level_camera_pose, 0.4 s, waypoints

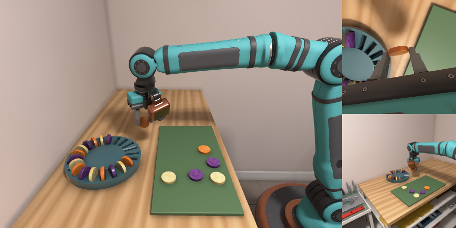R -96 351 639, -6 99 11, 87 0 50, 42. Base. Camera 455, 1 45 89, 100 -1 0
R476588410494599511587500550042 B500500500

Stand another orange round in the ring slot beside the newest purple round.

R463588406472594519557500582040
